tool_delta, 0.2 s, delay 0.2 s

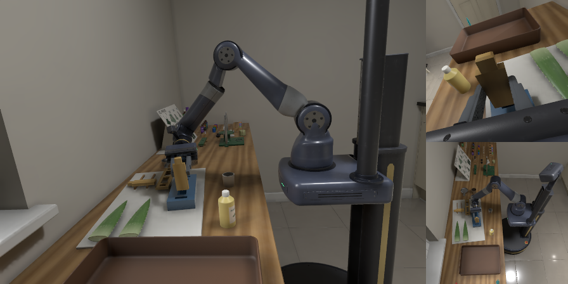R -131 286 792, 2 43 -90, -100 4 -1, 39. Base. Camera 1233, -2 24 97, 100 8 0

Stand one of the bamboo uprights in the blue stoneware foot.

R483507514501507495489 B500500500
